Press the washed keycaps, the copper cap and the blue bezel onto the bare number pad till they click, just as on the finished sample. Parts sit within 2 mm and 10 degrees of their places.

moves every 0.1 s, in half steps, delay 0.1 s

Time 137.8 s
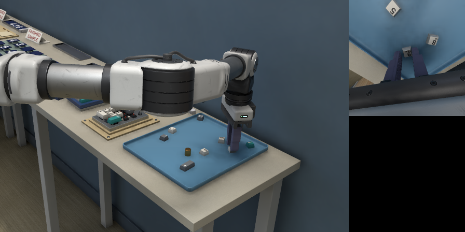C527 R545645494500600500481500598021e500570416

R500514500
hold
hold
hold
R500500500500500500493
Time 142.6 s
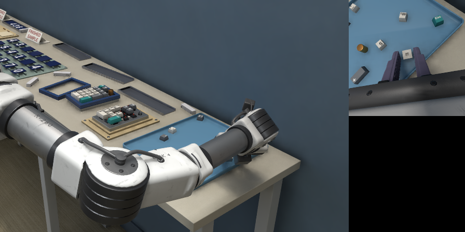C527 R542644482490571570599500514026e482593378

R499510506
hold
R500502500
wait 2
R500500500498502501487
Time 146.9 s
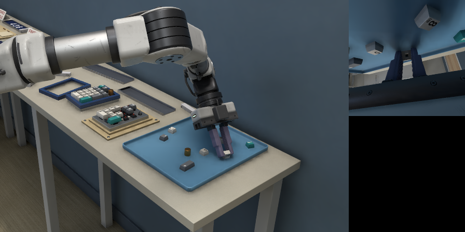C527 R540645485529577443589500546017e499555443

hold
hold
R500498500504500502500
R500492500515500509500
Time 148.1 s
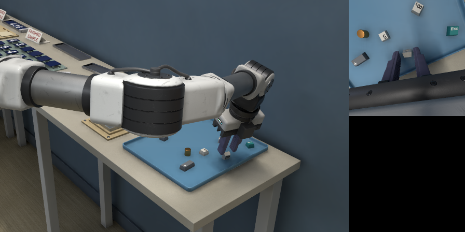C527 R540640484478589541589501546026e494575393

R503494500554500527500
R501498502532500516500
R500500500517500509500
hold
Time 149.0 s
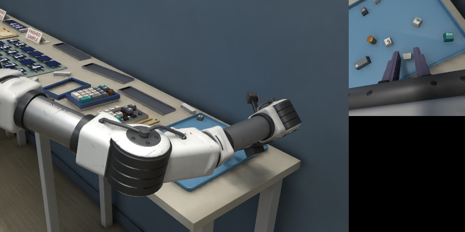C527 R540641484469571564590501543026e489590388

R495520506
R495516504
R497510502
hold
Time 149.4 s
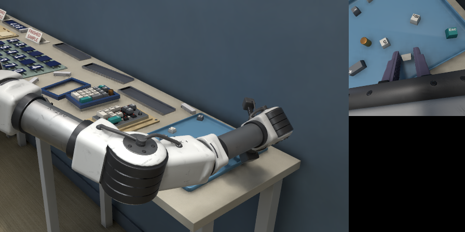C527 R540645485471571565592500540026e489591388

hold
hold
R500500500500500500487
hold
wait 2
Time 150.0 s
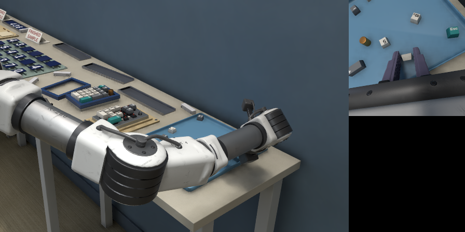C527 R540645485471571565592500540017e489591388

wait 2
R500496500500500500496
R500488500
R500484500495500496500
R498486501484500492500
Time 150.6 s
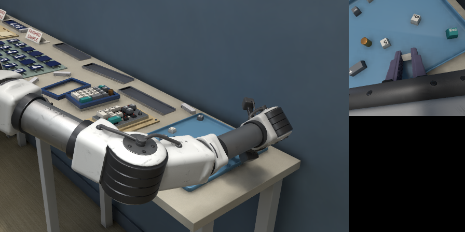C527 R540643485472571564592500540017e489590388

R498492501465500484500
R498498501442500474500
R497502500426500466500
R497504500419500464500
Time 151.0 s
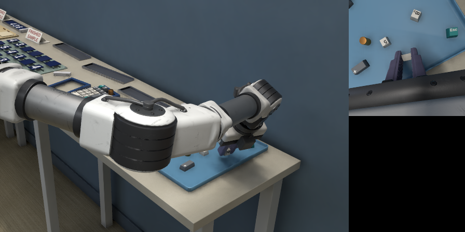C527 R539643486485592535592500540017e494572394

R500506497419500464500
R500504497420500465500
R500502497420500465500
R500500497420500465500
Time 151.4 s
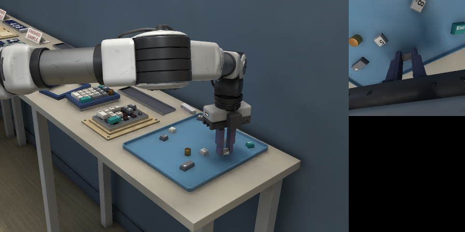C527 R539643485508598481592500540017e499553419

R502498499430500468500
R502498499443500475500
R502500499461500482500
R499502498477500490500
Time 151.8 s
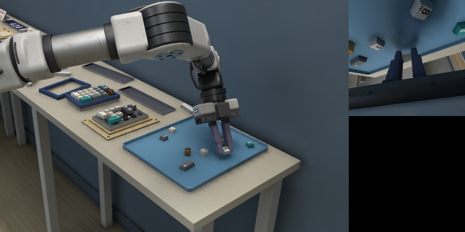C527 R539643485524580445592499540017e498553442

R499504498489500496500
R499510498
R498514501
R498512501
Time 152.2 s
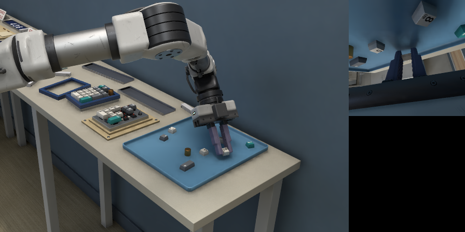C527 R539644485526577441592500540017e498554445

hold
R500502500
hold
hold
R500502500500500500510
R500502500500500500505
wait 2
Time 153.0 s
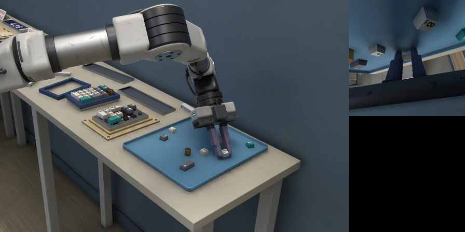C527 R539645485526577441592500540018e498555445

hold
hold
R500498500505500504500
R500492500517500509500
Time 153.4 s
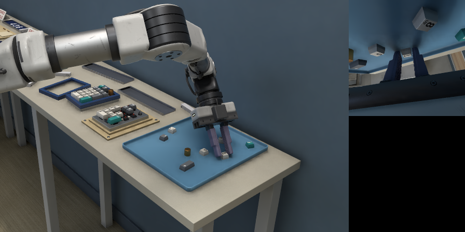C527 R539645485526577442592500540022e498555445

R499486498540500520500
R499484498569500530500
R500484500577500534500
R501486502568502529500
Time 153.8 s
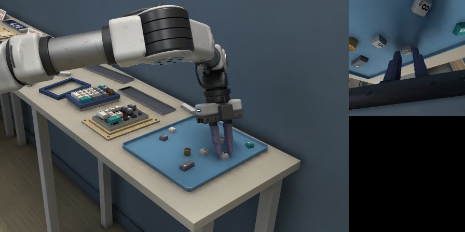C527 R539642485510596476591500540022e499552422

R500490503549500521500
R500494503530500512500
R500496500515500506500
R501500502
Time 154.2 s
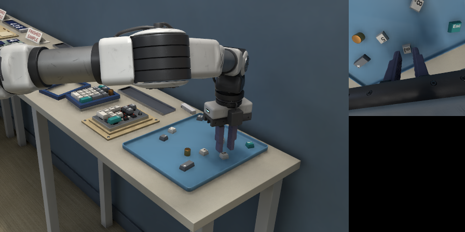C527 R539640485501600499591500540022e498555409

hold
hold
hold
R499500498500488500500
R499500498500472500500
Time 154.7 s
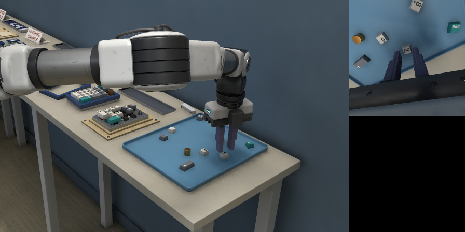C527 R539640485500600500591500541022e498556409

R499500498500446500500
R500500500500424500500
R502500499500412500500
R502500499501408502500
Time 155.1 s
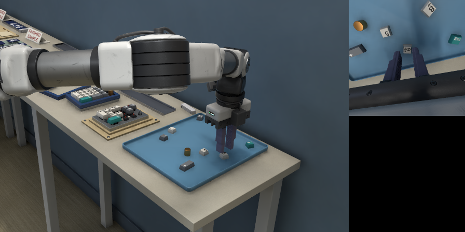C527 R539640485500600500568500574022e498557408

R500500500501408502500
R500500500500408500500
R500500500500410500500
R500498500500414500500
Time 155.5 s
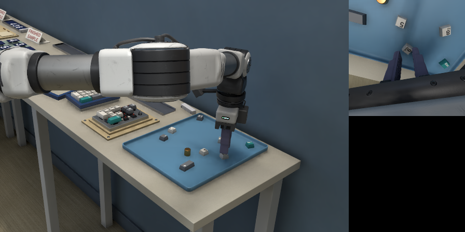C527 R539640485500600500511500599022e498560407

R499498498500428500500
R499500498500446500500
R502500499500466500500
R503500500500482500500
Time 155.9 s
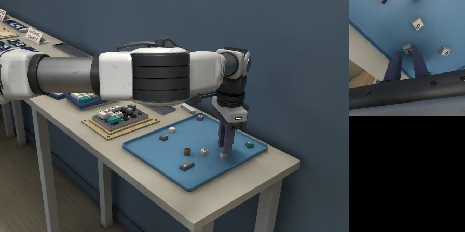C527 R539640485500600500466500594022e498561407

R500500500500492500500
hold
hold
hold
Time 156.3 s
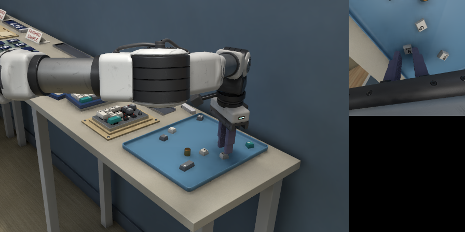C527 R539640485500600500460500592022e498561407

R501502502
R500506503
R500510503
R500512503
R501512502
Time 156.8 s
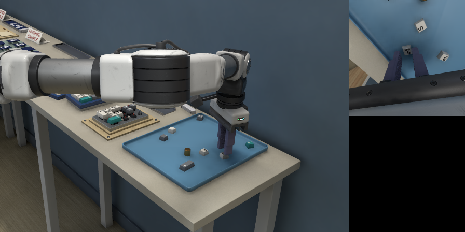C527 R539642485500600500461500592022e498562407

R500512500
R500510500
R500510500
R500510500
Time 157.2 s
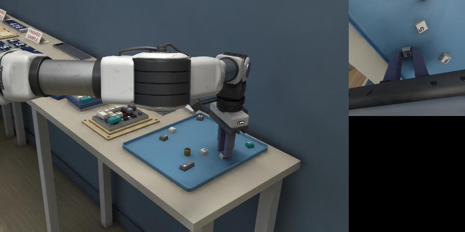C527 R539644485500600500461500592022e498563408

R499512498
R500510500
R500510500
R500510500
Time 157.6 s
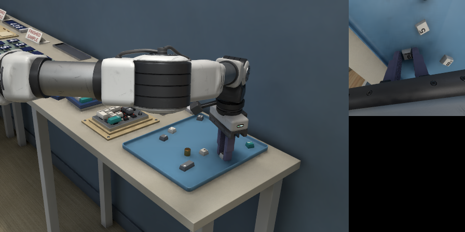C527 R539646485500600500461500592022e498564408

R498512501
R500500500
hold
hold
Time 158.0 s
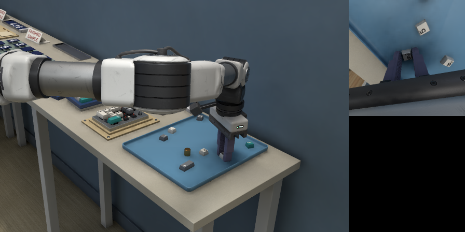C527 R539647485500600500461500592022e498564408

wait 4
R500498500
hold
hold
hold
R500500500500502500492
hold
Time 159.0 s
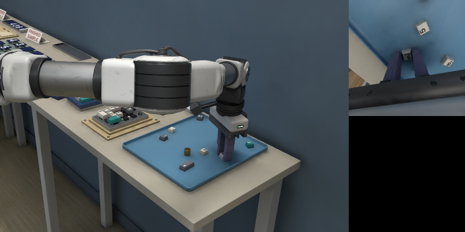C527 R539646485500600500461500592022e498564408

hold
hold
hold
hold
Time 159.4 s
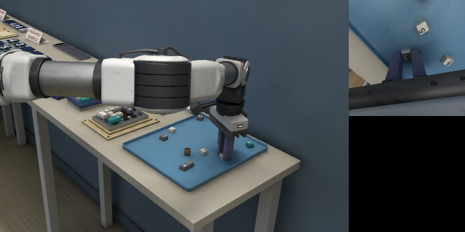C527 R539646485500600500461500592017e498564408

R500498500500500500496
R500480500
R497458502
R487440510499498498500
R469438519499496498500
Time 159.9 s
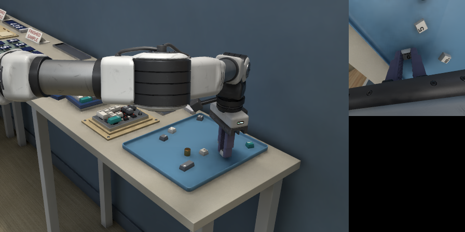C527 R539641486500600500461500592017e498560407

R442452539500492500500
R416472555500488500500
R403488567500486500500
R400496567500486500500
